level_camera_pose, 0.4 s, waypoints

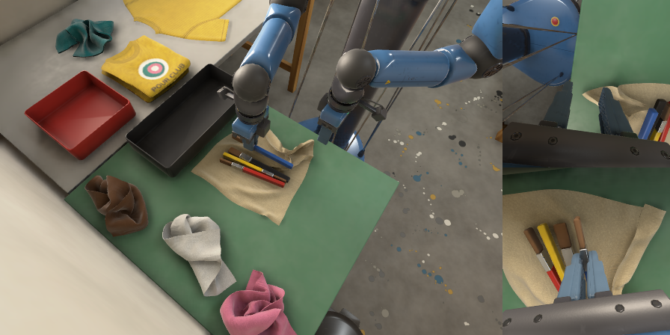R 5 661 425, 0 100 0, 52 0 86, 10. L 212 637 443, 0 100 1, -60 0 -80, 39. Base. Camera 1503, 1 88 47, 100 -1 0
R501665356500600500552500586010 L553659361500600501440500420039 B500500500

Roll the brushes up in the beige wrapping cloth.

R502665354500600500552500585008 L553659360500600500440500420039
